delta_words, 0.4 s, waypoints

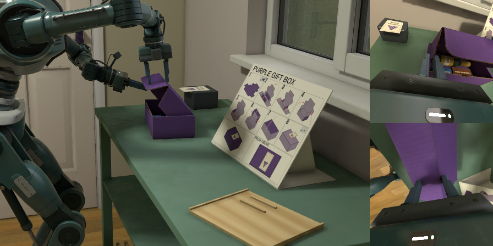R -87 390 1845, 11 99 1, 98 -11 18, 52. L -145 452 2001, 95 31 11, 12 -1 -99, 11. Base. Camera 581, 0 28 96, 100 -2 0

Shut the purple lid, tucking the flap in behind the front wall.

R right 3 down 8 away 1 open 8 L right 38 down 21 away 17 cw 17 tipleft 3 close 11 B500500500
